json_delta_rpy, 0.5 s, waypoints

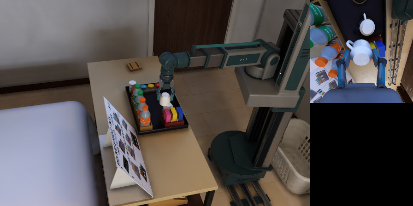R 607 253 156, 0 1 -100, -100 -2 0, 57. Base. Camera 703 1532 1225, -3 -75 -66, -100 0 4

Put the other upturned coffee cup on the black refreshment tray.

{"arm": {"position": {"x": 2.8, "y": -122.7, "z": -33.7}, "rotation": {"roll": -0.2, "pitch": 0.0, "yaw": -25.1}, "grip": 0.54}}
